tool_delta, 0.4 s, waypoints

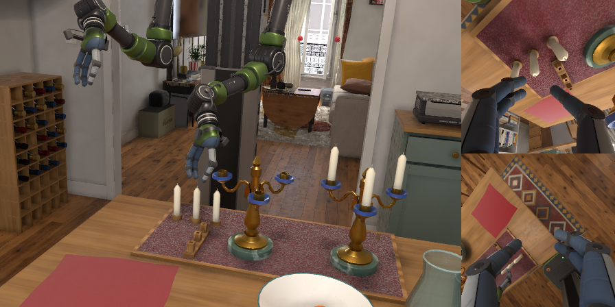R -412 215 1347, -13 94 -32, -63 17 76, 51, tips 0 -35 145, 12 33 146, -12 33 146. L -68 467 1277, -17 95 -27, 63 -11 -77, 37, tips 0 28 146, 12 -27 147, -12 -26 147. Base. Camera 632, 2 30 96, 100 -6 0

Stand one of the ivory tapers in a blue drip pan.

R499499500500500500499t500500500i500499500m500499500 L504497511500499501501t500500500i500500499m500499500 B500500500
